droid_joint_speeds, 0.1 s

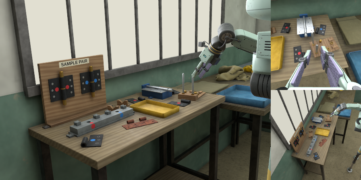R joints 81 89 -58 137 -96 87 48, 655 -66 142, 61 7 -79, 12 -99 0, 30. Torso joints 608. Base. Camera -300 841 390, 84 -49 -24, -51 -86 -4

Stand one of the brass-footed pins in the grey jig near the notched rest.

[-0.02, -0.02, -0.09, -0.04, -0.08, -0.04, -0.03, 0.75, -0.001, 0.000, 0.000, 0.00]
